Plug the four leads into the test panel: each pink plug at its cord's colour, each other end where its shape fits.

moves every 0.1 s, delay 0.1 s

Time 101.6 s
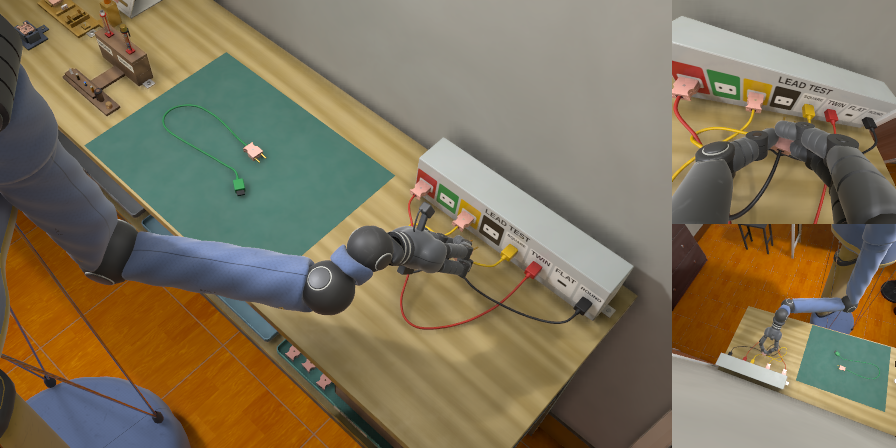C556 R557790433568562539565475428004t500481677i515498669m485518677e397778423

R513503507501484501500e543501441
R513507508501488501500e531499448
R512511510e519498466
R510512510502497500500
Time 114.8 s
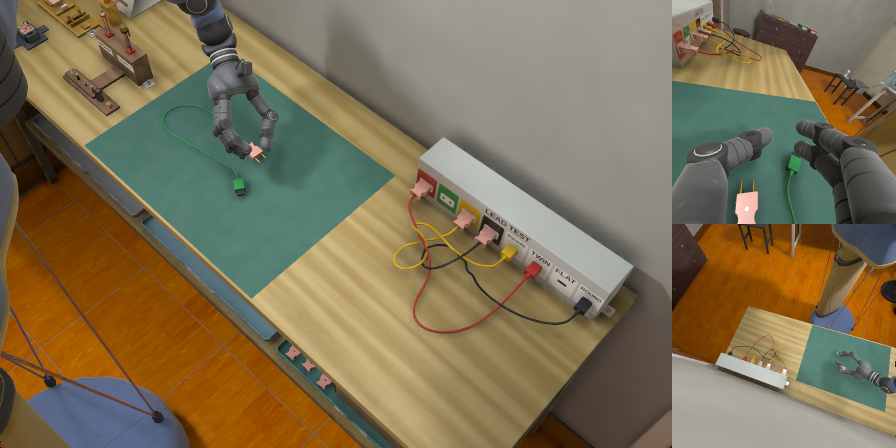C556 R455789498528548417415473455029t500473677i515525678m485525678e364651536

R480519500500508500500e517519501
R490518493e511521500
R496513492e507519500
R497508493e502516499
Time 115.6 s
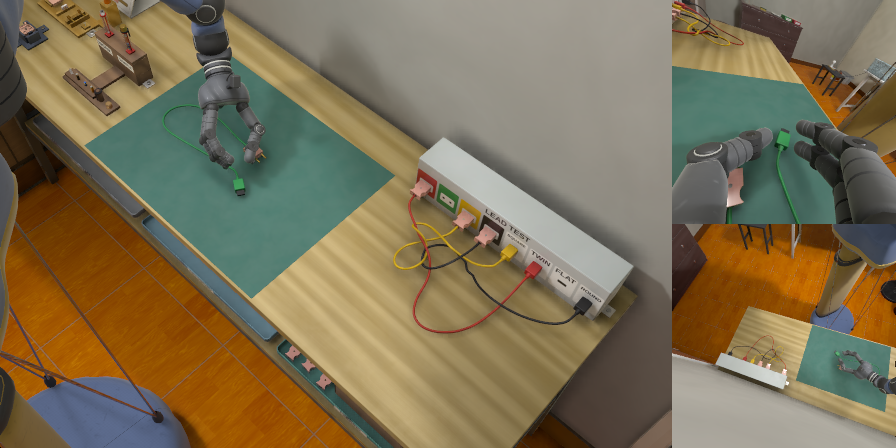C556 R447798498521547414411473463029t500473677i515525678m485525678e367661535

hold
hold
R499501496500501500500
R499505494
R500510491
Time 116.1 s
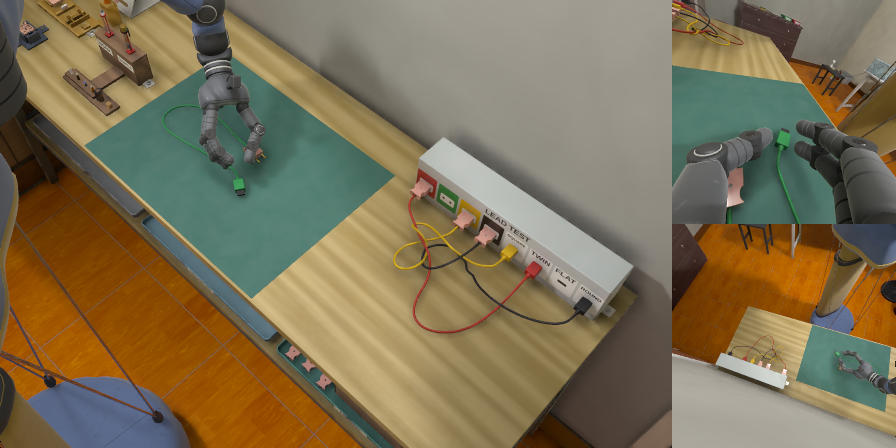C556 R447799498520547414411473464029t500473677i515525678m485525678e367661535

R500513489500501500500e504519497
R499513488e502521496
R498512489e501519496
R499509492e504513498
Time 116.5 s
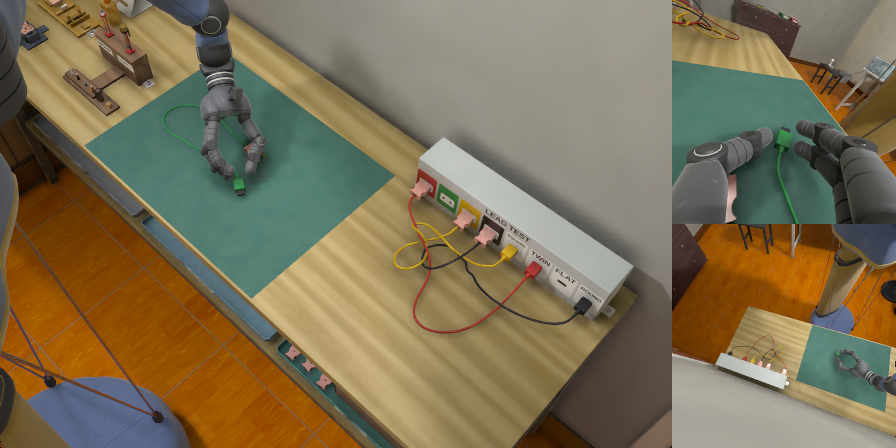C556 R447804494519547414410472465029t500473677i515525678m485525678e368667534

R499507492e503511498
R499504495
R499502497
R499501498
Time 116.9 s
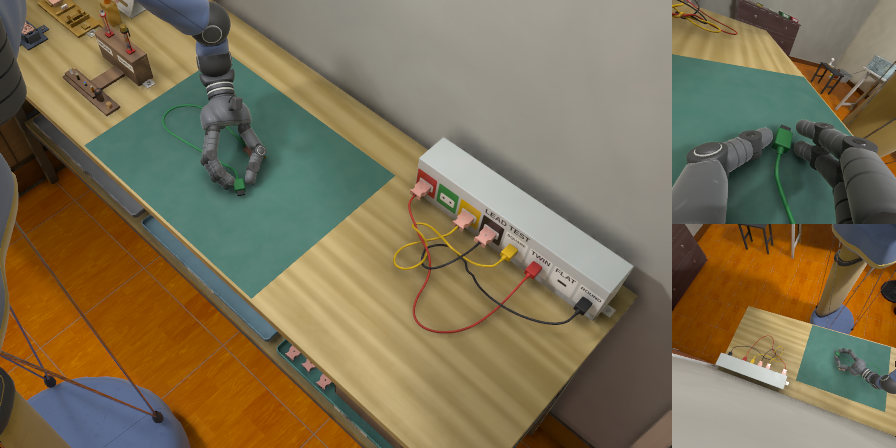C556 R447808491519547414410472465028t500474677i515525678m485525678e367671533

hold
Rt500499500
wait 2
R498501498i500484496m500484496
Rt500516498i500482493m500481493
Rt500519496i500482493m500482493
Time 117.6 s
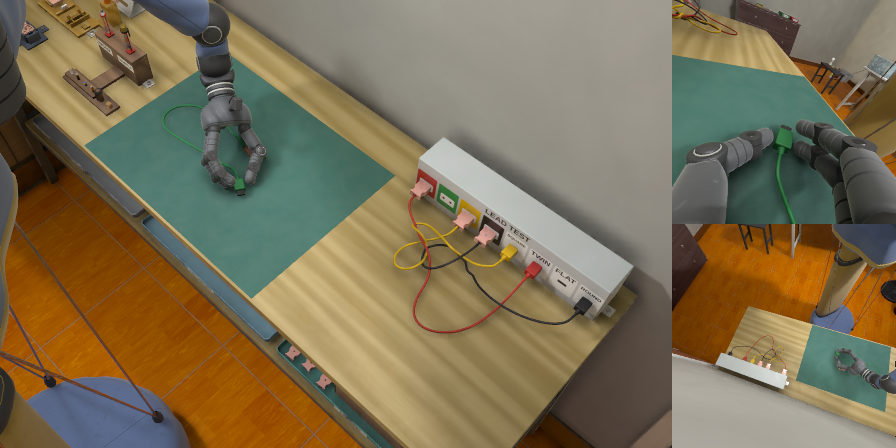C556 R447808491519547414410473465024t500475676i515522678m485521678e367671533

Ri500485494m500482492
R499500498t500515495m500482492
Rt500514495
hold
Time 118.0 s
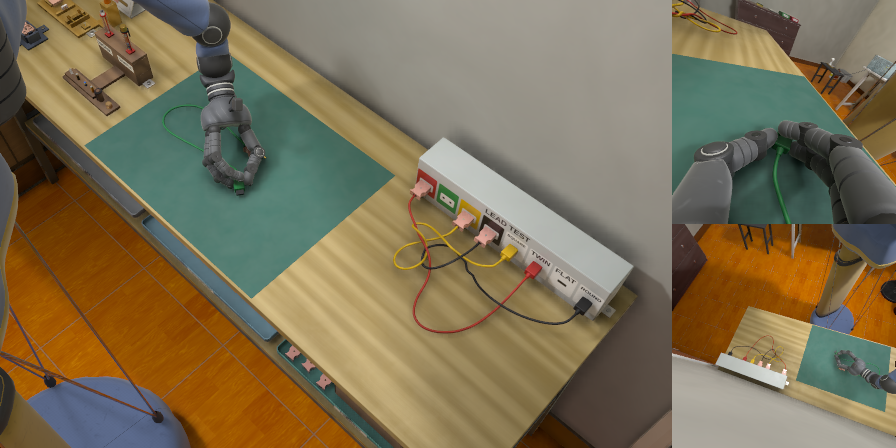C556 R447808491519547414410472465006t500480677i515500670m485516676e367672533

hold
hold
R498494499
R498487500
R499476502
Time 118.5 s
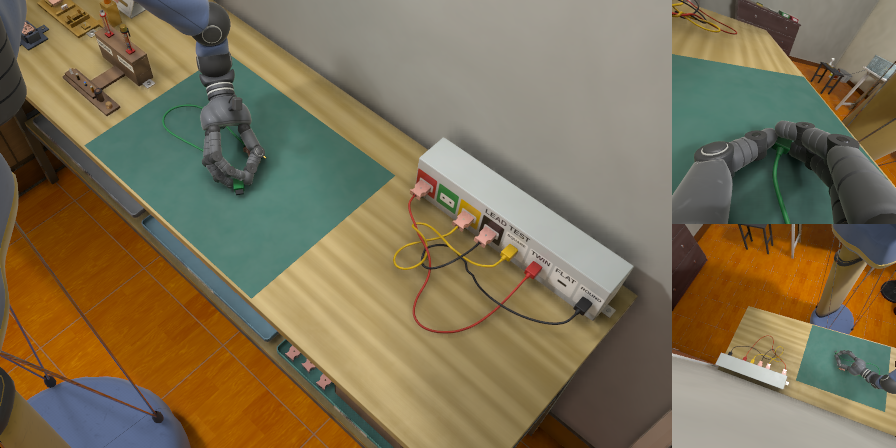C556 R447807491519547414411472465005t500480677i515498669m485516676e367671534

R501468502
R508467498500497499500
R518470492500494500500
R529478484500492500500
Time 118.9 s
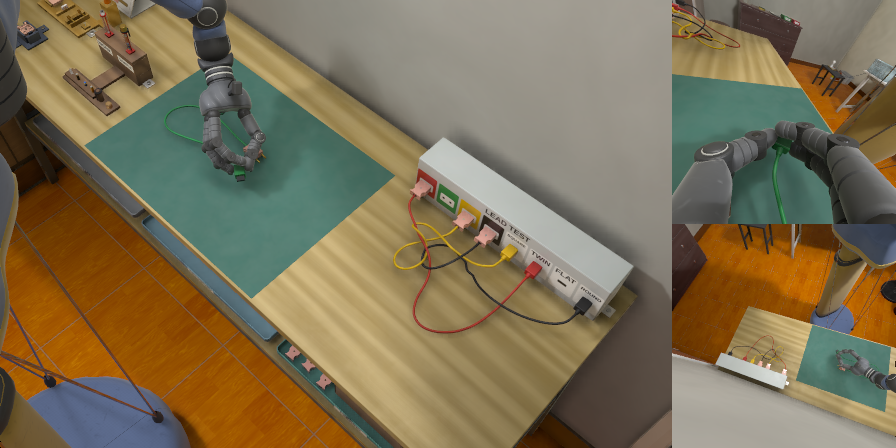C556 R449796491520548415411473464005t500480677i515498669m485516676e362664534

R539484478499489500500
R544489474499487499500
R546490473500487499500
R546491472500487499500
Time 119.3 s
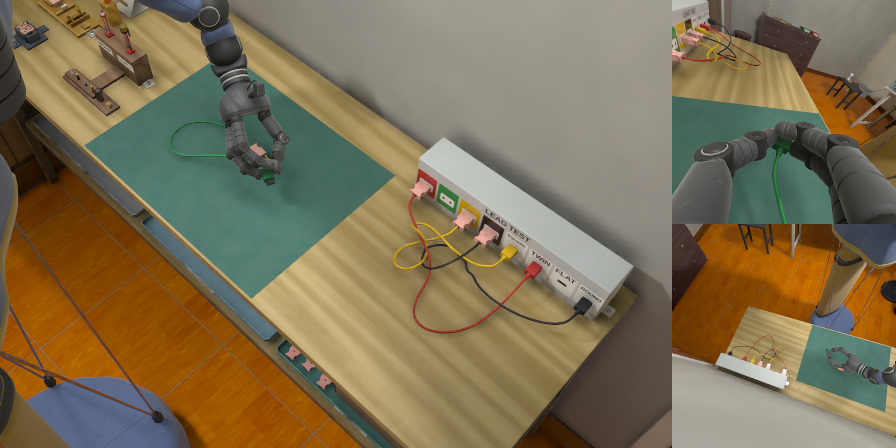C556 R467789482534548419418472450005t500480677i515498669m485516676e352670530

R547490471500486499500e491531488
R546491472500486499500
R547491472500486499500
R545492471500485500500
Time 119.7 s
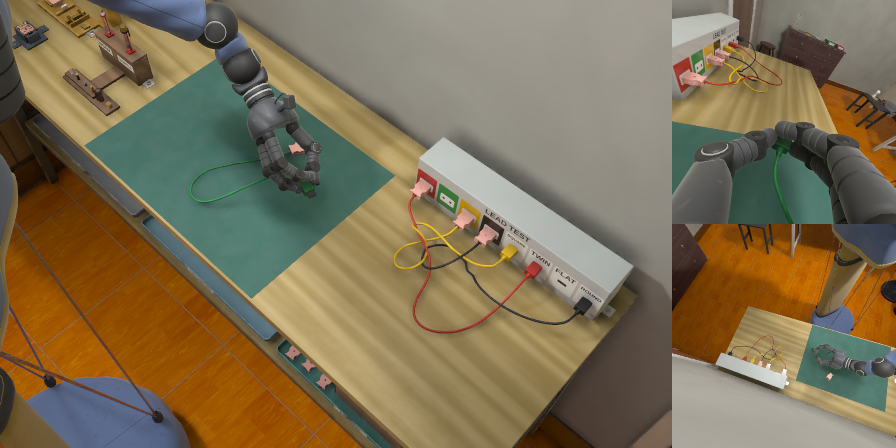C556 R486785470548548426429473436005t500480677i515498669m485516676e348682526

R543493471500484500500
R539496472500483499500e501531487
R536498472500482499500e505523491
R533500472500481499500e504527488
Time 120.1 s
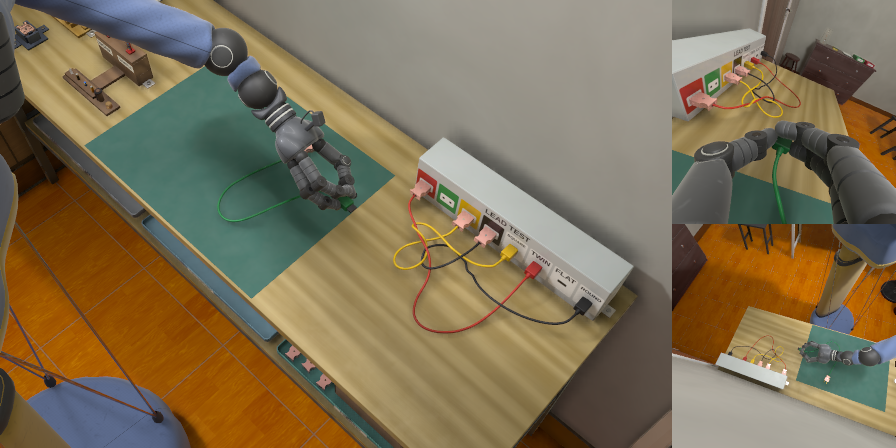C556 R504783458563548439445472421005t500480677i515498669m485516676e348696521

R531502471500480499500e503536483
R530503471501479499500e506538482
R530502471501479499500e510542478
R530502471500480500500
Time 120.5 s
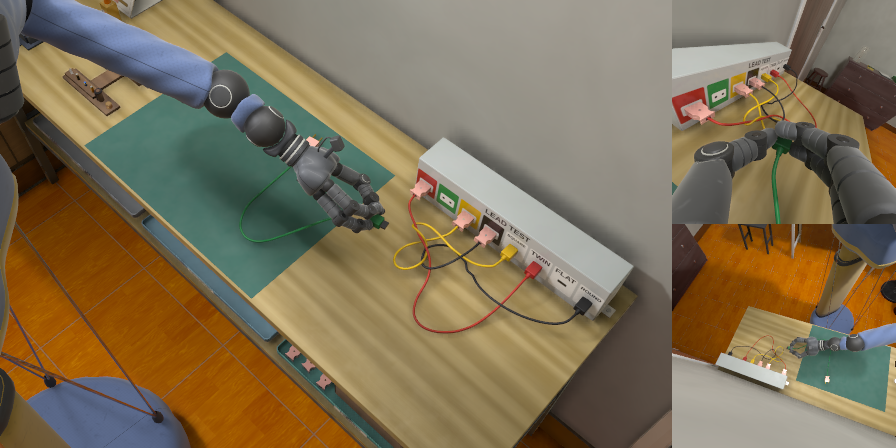C556 R518784447578547459468473409005t500480677i515498669m485516676e351708515

R531503471500480500500
R532503470501480499500
R531503470501480499500
R531503470501480500500e526560450
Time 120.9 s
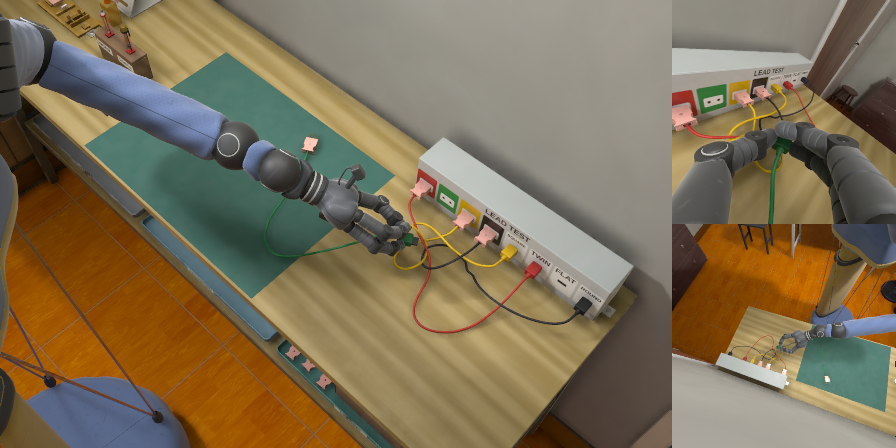C556 R532785437586547481494472404005t500480677i515498669m485516676e356728503

R530502471500480500500e530559445
R530502471500480500500e533558438
R529503471501481500500
R529502471501481500500
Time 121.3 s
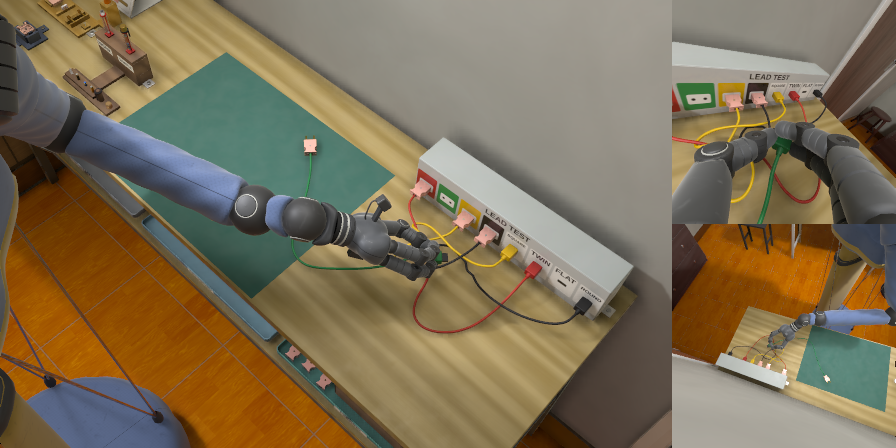C556 R545786426588547505521472406005t500480677i515498669m485516676e367752481

R529502471501481500500
R530502471501481500500
R531502471501481500500
R531502471501481500500
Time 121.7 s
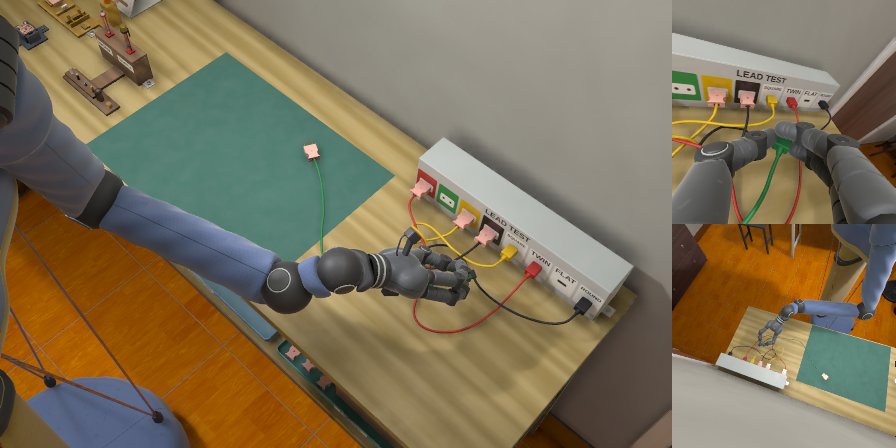C556 R557788416584547527544472415005t500480677i515498669m485516676e385771450

R532502471501480500500
R533501473501480500500e570508415
R536500477502480501500e571499422
R540500486502482501500e570491432
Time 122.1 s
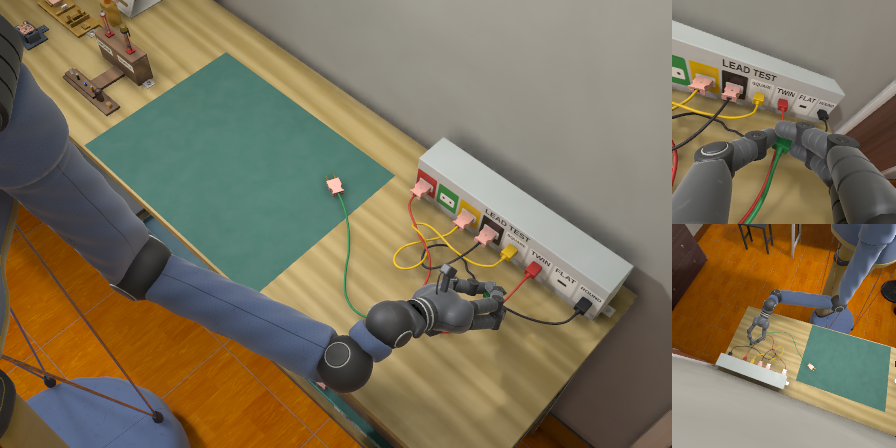C556 R570789406574547548565471429005t500480677i515498669m485516676e409778417

R545500496501483501500e569484443
R546502505500486501500e562481452
R542504510500489500500e547482452
R533509511500493500500e531485454
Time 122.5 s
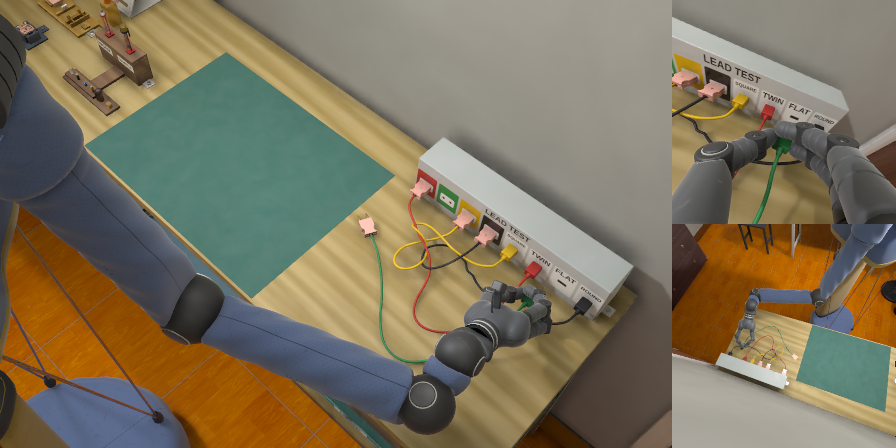C556 R589791406561547564579472445005t500480677i515498669m485516676e435773393

R522512510500496500500e518489464
R513513509e509493477
R507510506e505497490
R504506504
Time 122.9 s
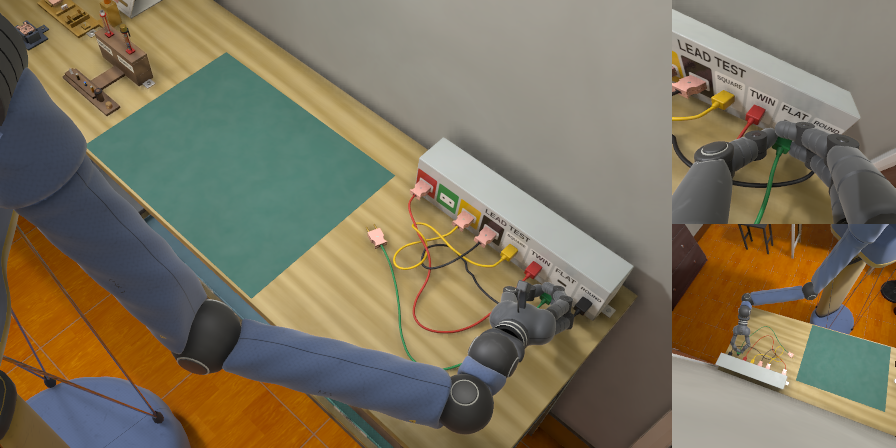C556 R598796410557547568582472450005t500480677i515498669m485516676e443769378

hold
hold
hold
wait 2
R501498502499500500500
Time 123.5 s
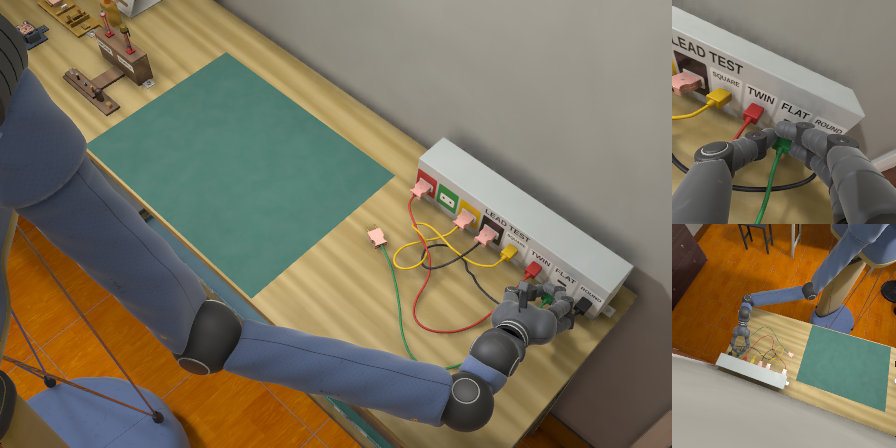C556 R599797411558547567582472449005t500480677i515498669m485516676e443769377

R503498504498500499500
R504498506
R503498505499500499500
R503499504
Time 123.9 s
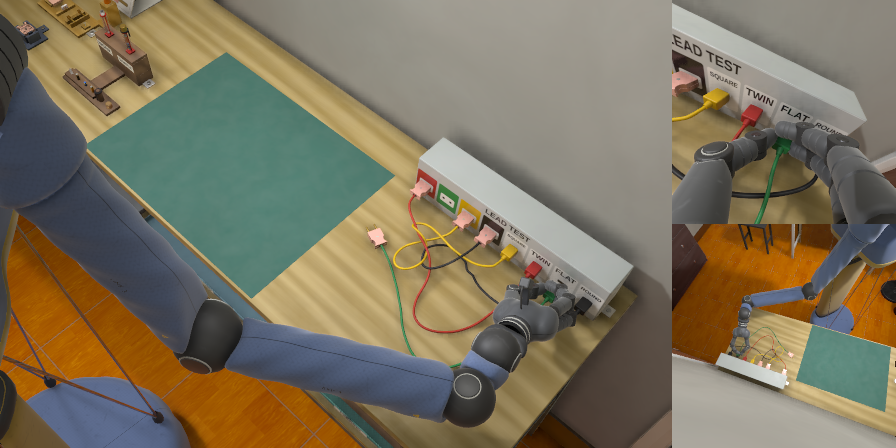C556 R600798412558547567582471450005t500480677i515498669m485516676e444769378

R502499503
R502499503
R501499503
hold
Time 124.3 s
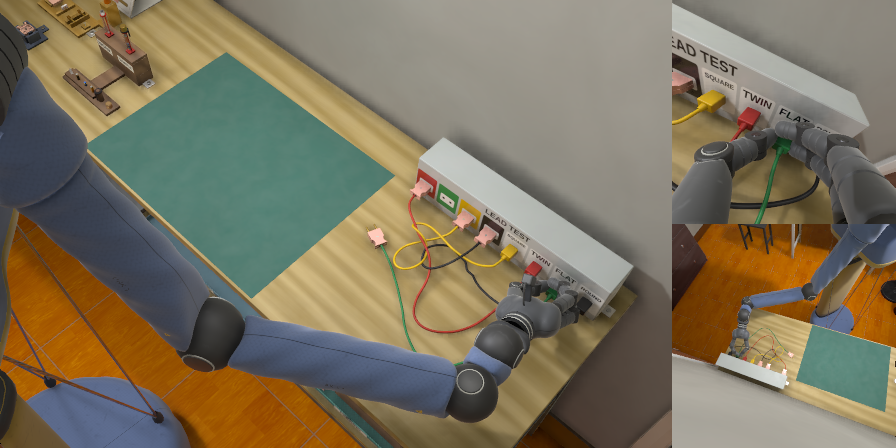C556 R601798414558547566581470450005t500480677i515498669m485516676e444768379

hold
hold
R501499502
R502499503
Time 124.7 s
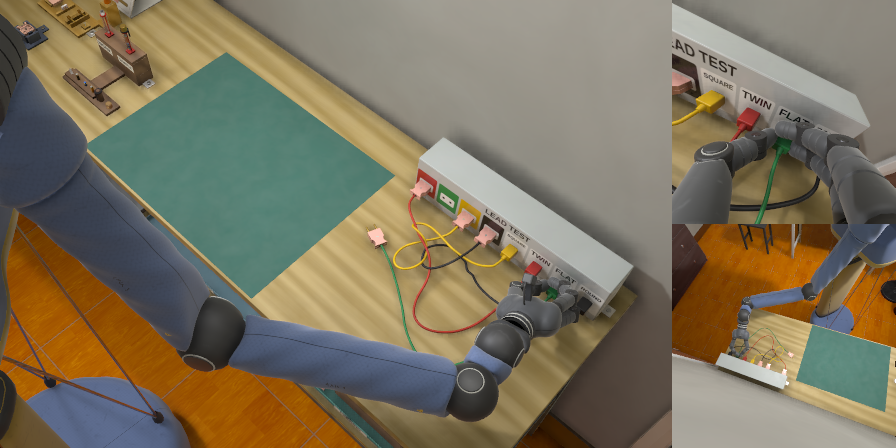C556 R602798414558547566581470450005t500480677i515498669m485516676e444768379

R503499505
R504499507
R505500508
R506500509
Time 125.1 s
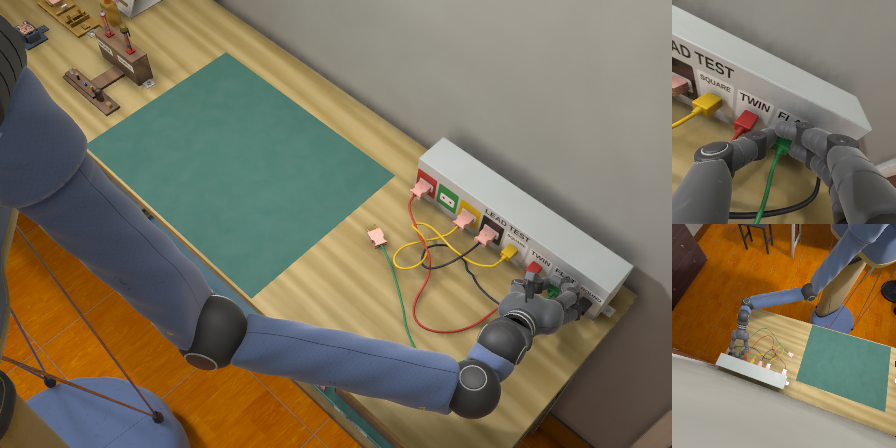C556 R603798415558547566581470450005t500480677i515498669m485516675e445768379

R505500507
R505500508
hold
hold
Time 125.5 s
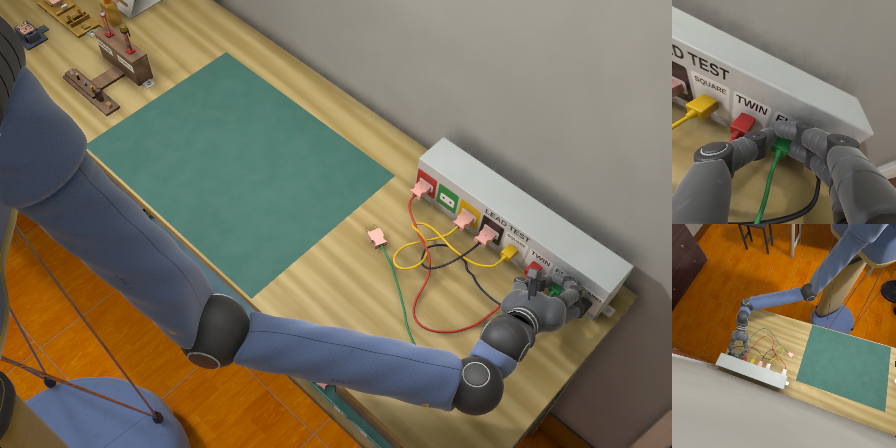C556 R604798416558548566581470450005t500479677i515498669m485515674e447767380

R502500505
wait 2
R501500504
R499499502
R498499500
R497499499
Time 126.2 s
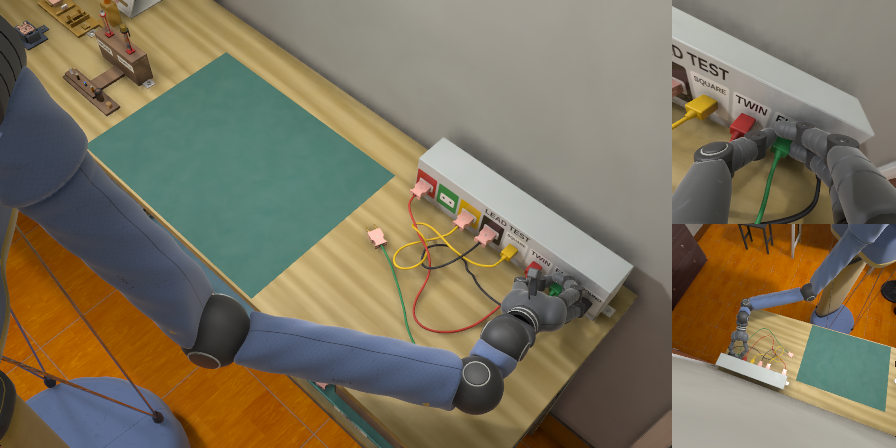C556 R604798416558548566581470450005t500480677i515498669m485516675e447767380

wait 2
R497498500t500511496m500486495
R497498500500500500500t500504499m500495499
R497497499t500499500i500501500m500501500
R497494499t500498500i500502501m500502500
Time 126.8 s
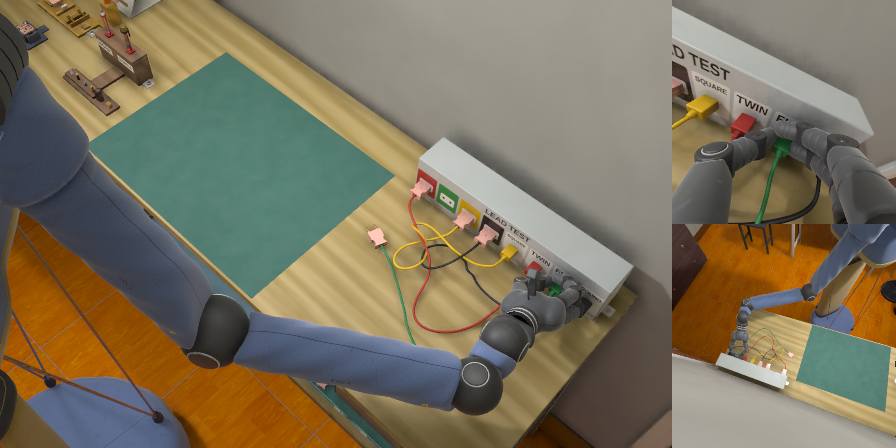C556 R604798416558547566581470450005t500479677i515498669m485516675e446768380

R494489496t500497499i500504500m500502499
R491486494500499500500t500496499i500505500m500503499e501499498
R483485494500497500500t500495500i500516505m500507501
R476485497499493501500t500497500i500518507m500506502e497497477
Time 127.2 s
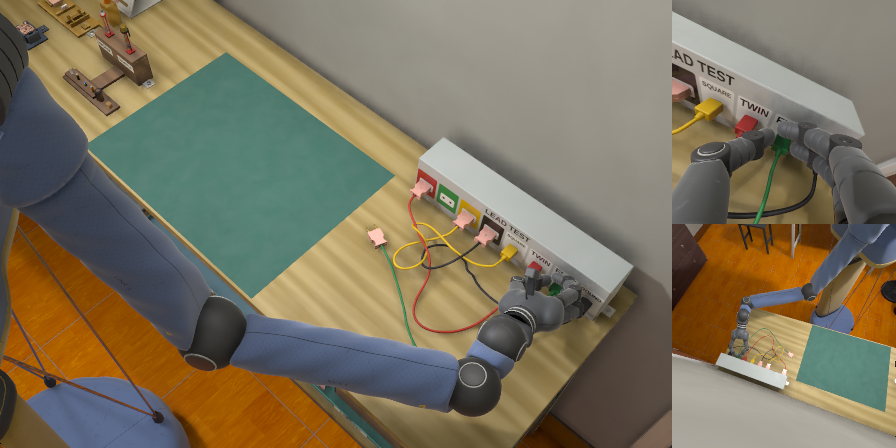C556 R602795415558548566581470450011t500477677i515501669m485519675e445768379

R468488501498489501500i500517507m500503502e496493455
R462491507498485501500i500511504e498488443
R458495511498482501500m500500501e500482436
R456496514498481502500i500504501e505475432
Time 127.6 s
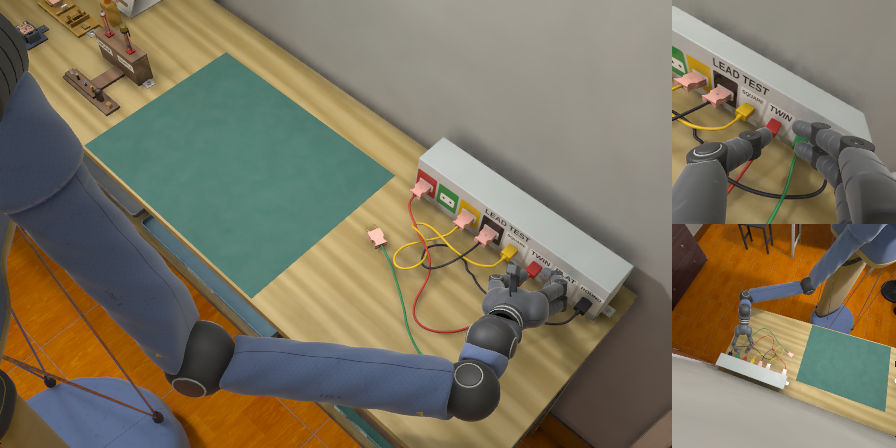C556 R589790416548550572588470463027t500473677i515521677m485525677e441767364

R456497515498480502500e510469432
R456498516498480502500e515464436
R456497517498480502500e519459440
R456497517498480502500e524454445
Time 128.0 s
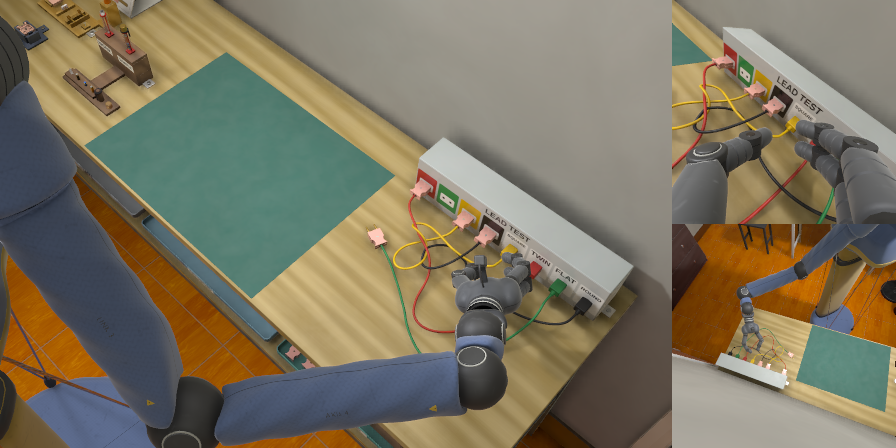C556 R573789422529554579594471485029t500473677i515524678m485525678e441756337

R456497516498480502500e529450451
R456497517498480502500e533450460
R455498517498480502500e531461477
R456497518498480502500e532465486
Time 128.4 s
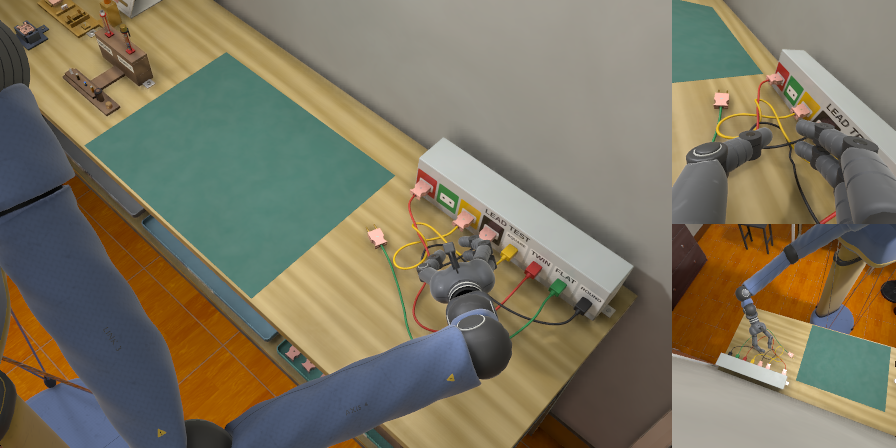C556 R554789429506557582595473512029t500473677i515525678m485525678e449737315

R456497519498480502500e534466491
R456498519498481502500e533472499
R461502518498483502500e527484508
R468507518498485501500
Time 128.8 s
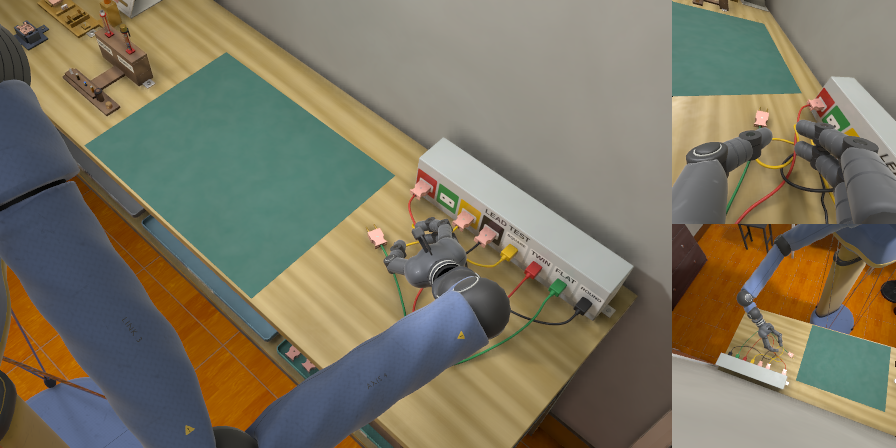C556 R533789438480560577588477542029t500473677i515525678m485525678e460725310

R477514516498490501500
R486517515499494501500
R493515510
R497510507
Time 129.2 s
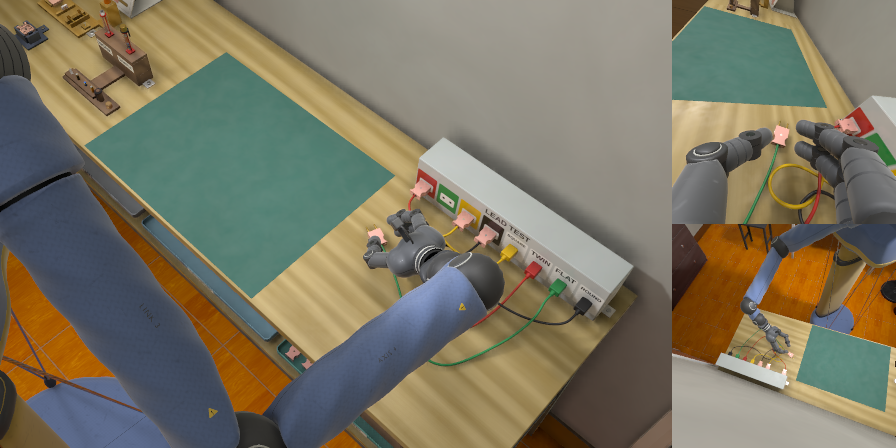C556 R523793444468562572581479554029t500473677i515525678m485525678e466724315

R498505503
R499501502
hold
hold
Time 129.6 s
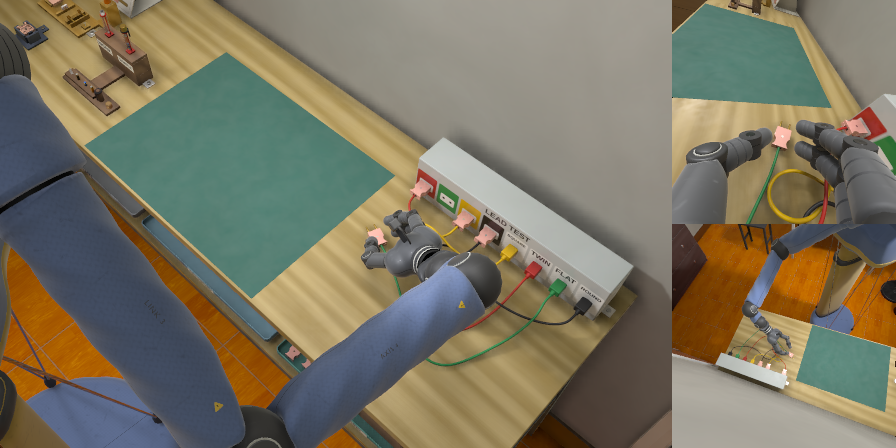C556 R522797446467561572580479555029t500473677i515525678m485525678e467725316

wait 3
R499499501
hold
hold
R498503503
R497507504500499500500
R496511506
R496514508
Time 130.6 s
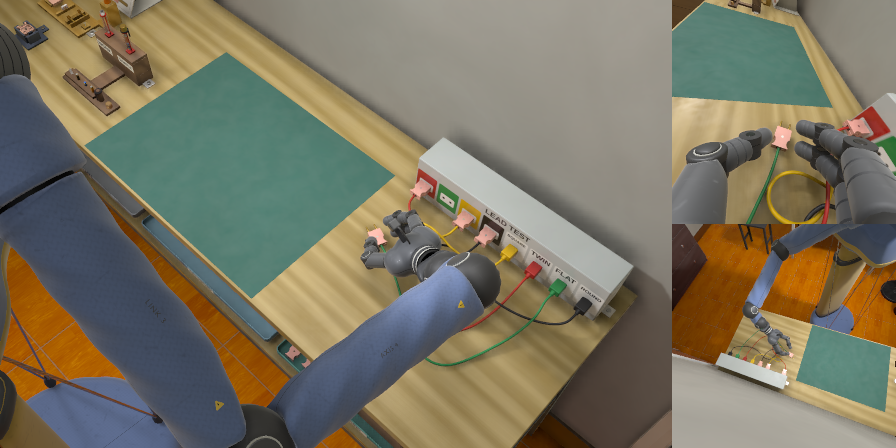C556 R522799447466561571580479556029t500473677i515525678m485525678e467725317

R496515508
R497513507500499500500
R497511506
R498508505
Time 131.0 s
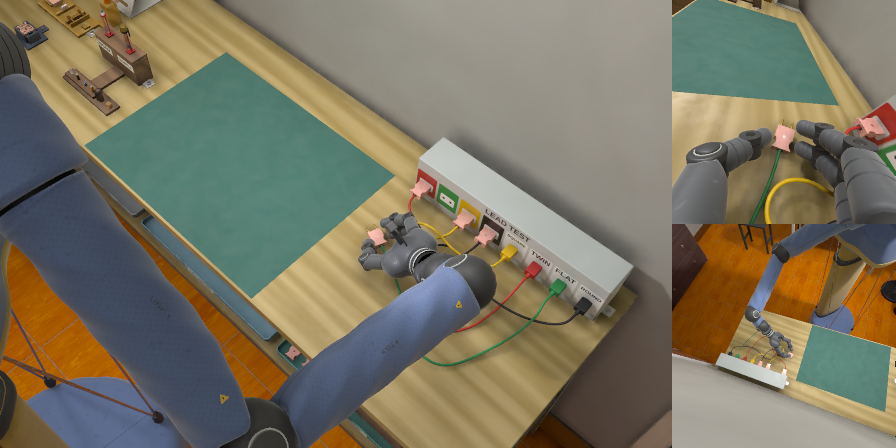C556 R521805450465561571580479557029t500473677i515525678m485525678e468728320

R499505504
R499503502
R499502501
hold
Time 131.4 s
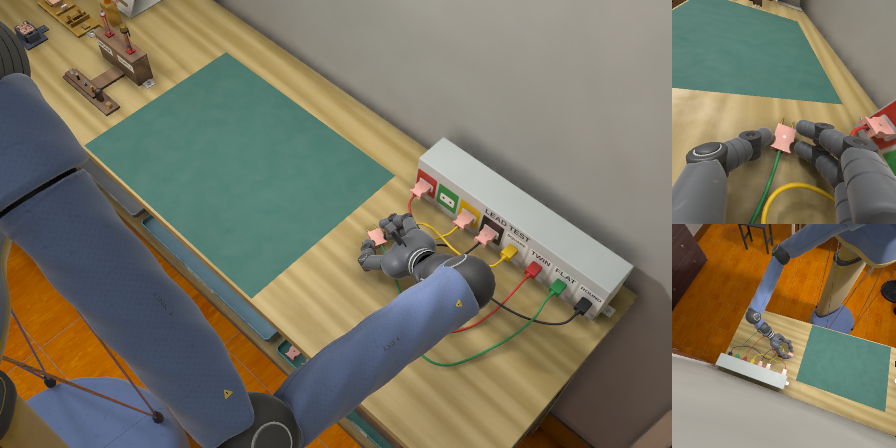C556 R521807451465561571579479557029t500474677i515525678m485525678e468729322

hold
Rt500500501i500484495m500485496
Rt500519496i500482494m500481493
Rt500520495i500483494m500485494
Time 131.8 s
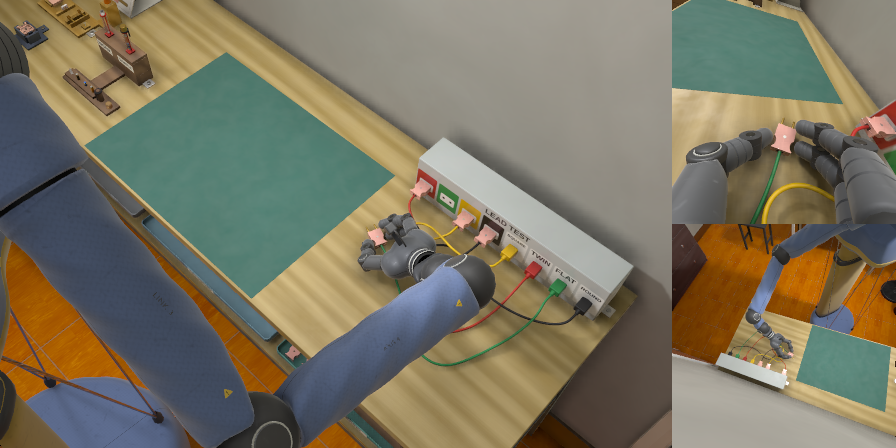C556 R521808451465561571580479557026t500474677i515521677m485523677e468729322

Rt500516496i500486495m500489496
Rt500512497i500490497m500488496
Rt500510497i500493498
hold
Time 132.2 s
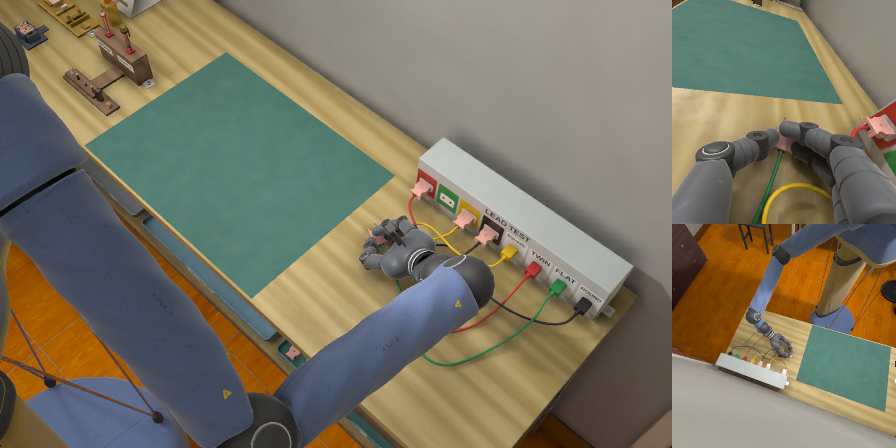C556 R521808451465561571579479557006t500482676i515503671m485519676e468729322

hold
hold
R499496500
R500488499m499487495
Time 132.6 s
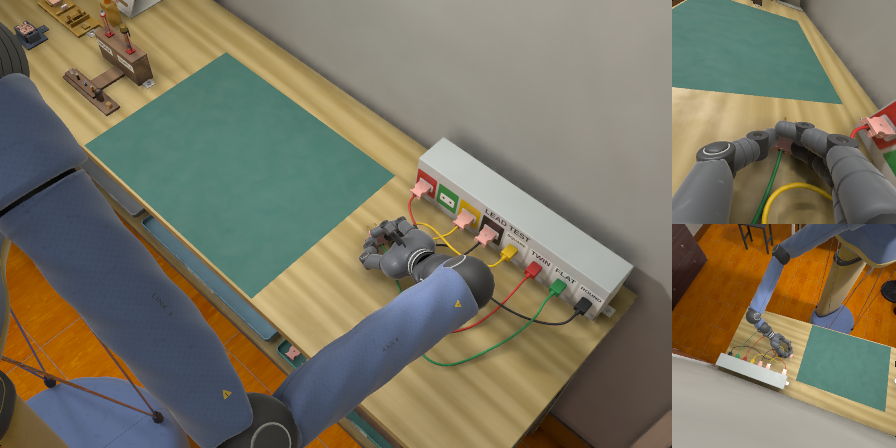C556 R521808451465561571579479557004t500482677i515498669m485519676e468729322

R501476498499501500500
R502467497500502500500
R503467497500505500500
R504473498500508499500
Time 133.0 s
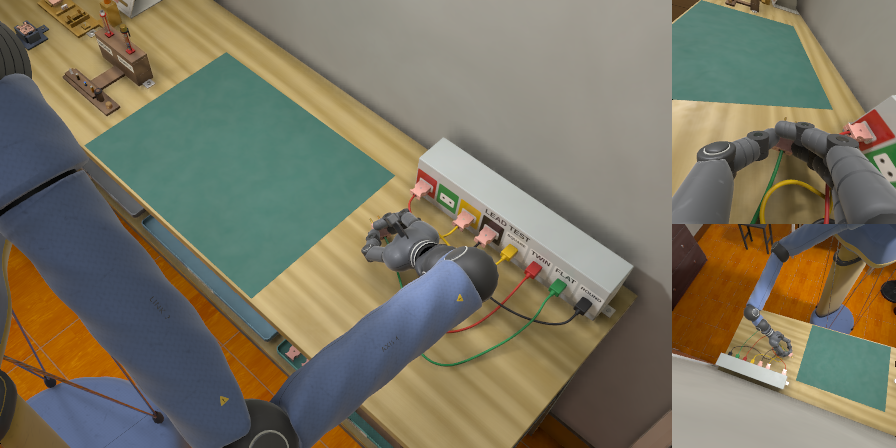C556 R522800450467562571580479556003t500483677i515498669m485520676e468726319

R506483501500513499500
R508492503500517500500
R509496504500519500500
R509497504500520499500
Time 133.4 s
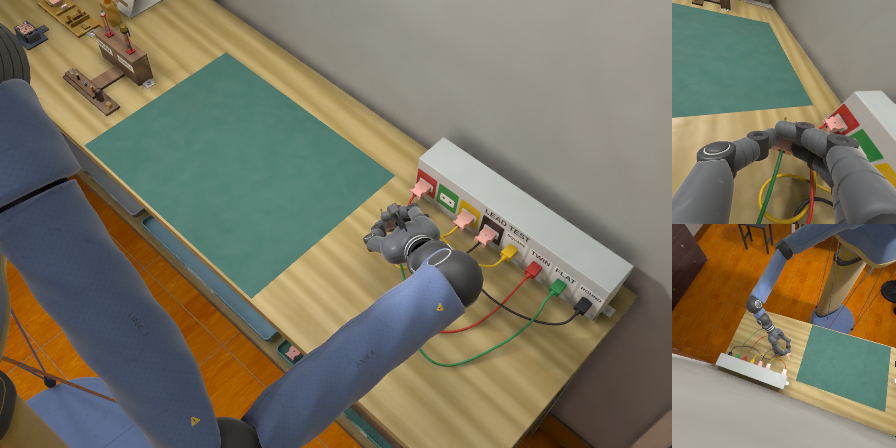C556 R525792450482562576590479538003t500483677i515498669m485520676e459730314

R509497504500520498500
R508498504501520499500
R508498505500521499500
R509498505500521499500e465526510
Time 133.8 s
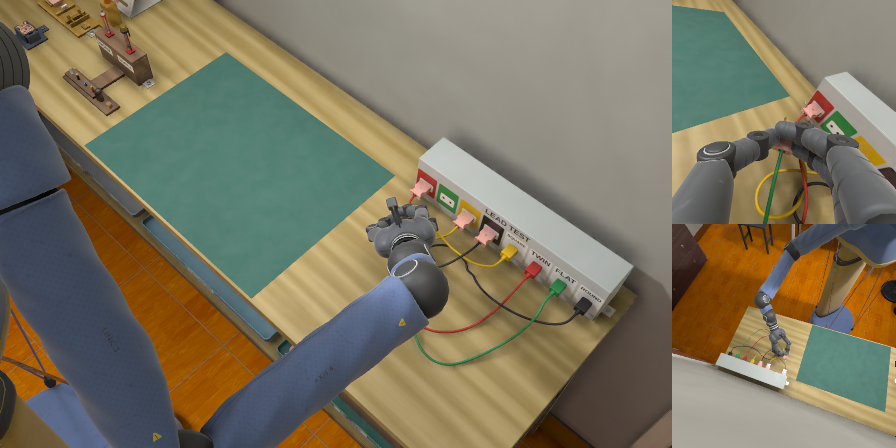C556 R530791452502562578596478515003t500483677i515498669m485520676e444739314

R509497505500520498500
R508498505500520498500
R508498505500521499500
R508498506500521499500
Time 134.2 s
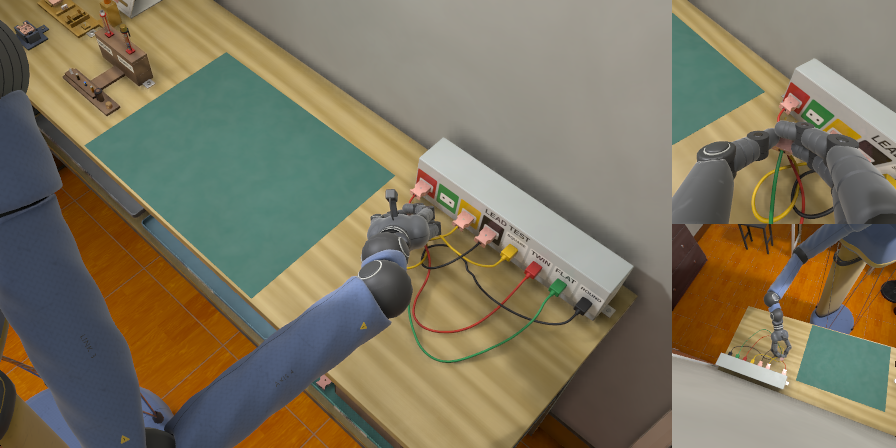C556 R535790453528562573596477482003t500483677i515498669m485520676e430748318

R508498506499520499500
R509499507499519499500
R510503508499516498500
R510507509499513498500
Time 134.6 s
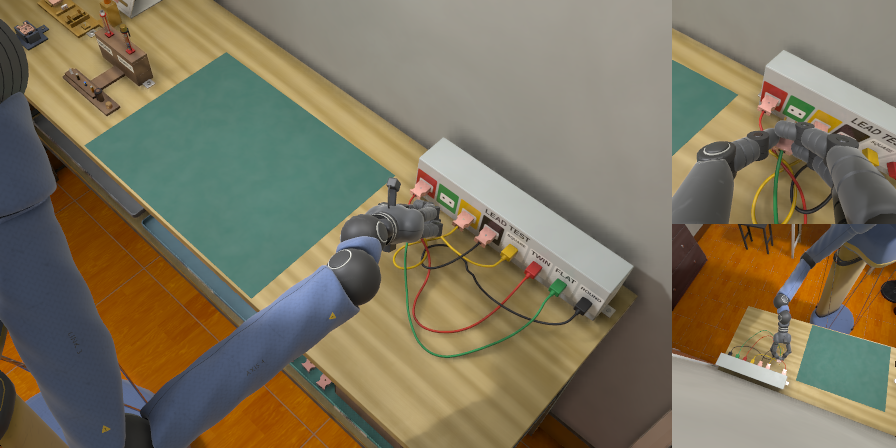C556 R539790455546562564588477459003t500483677i515498669m485520676e419757326

R510511511500508499500
R509515511500504499500
R507513509
R504507506
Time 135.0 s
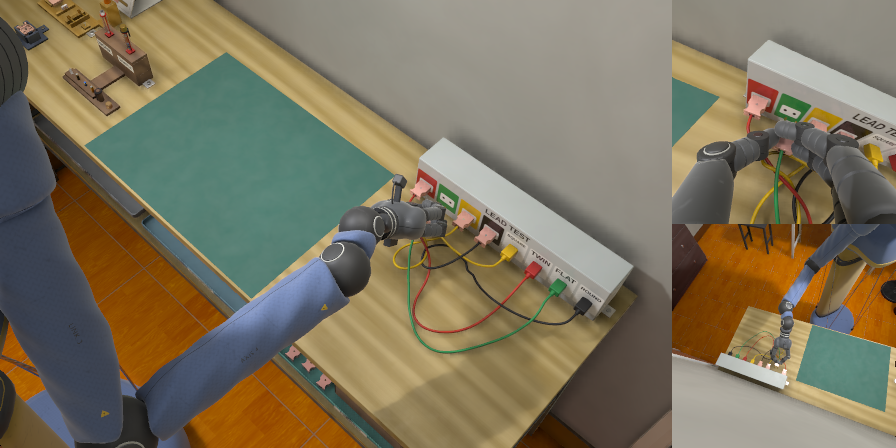C556 R545795459554562557582476448003t500483677i515498669m485520676e415763335

R502503503
hold
hold
hold
R500498503
